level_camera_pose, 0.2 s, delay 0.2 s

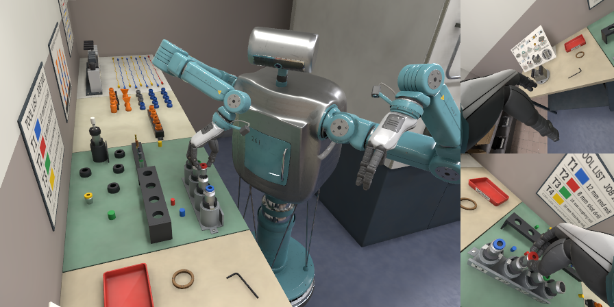R -61 579 876, 0 100 0, -97 0 -25, 16, tips 15 31 124, 24 62 126, 6 62 125. L 342 423 635, 0 100 0, 65 0 76, 96, tips 15 12 123, 21 -106 124, 4 -106 125. Base. Camera 1604, 2 52 85, 100 -4 0
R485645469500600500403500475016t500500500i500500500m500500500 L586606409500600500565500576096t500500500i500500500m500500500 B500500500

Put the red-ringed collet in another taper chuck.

R485651469500600500403500475001t502518494i498490498m500490495 L585606409
